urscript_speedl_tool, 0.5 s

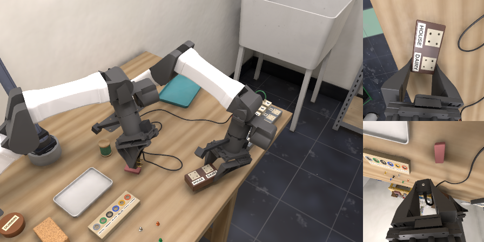R -134 707 597, 31 87 -38, 30 29 91, 29. L 95 751 594, -21 97 -13, -48 1 87, 50. Camera 789, 1 68 74, 100 -1 0

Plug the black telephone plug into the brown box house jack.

speedl(in_tool([0.032, -0.044, -0.032, 0.18, -0.05, -0.70]), a=5) # right
rq_move(189) # right
speedl(in_tool([0.054, 0.002, -0.036, 0.02, 0.00, -0.05]), a=5) # left
rq_move(119) # left
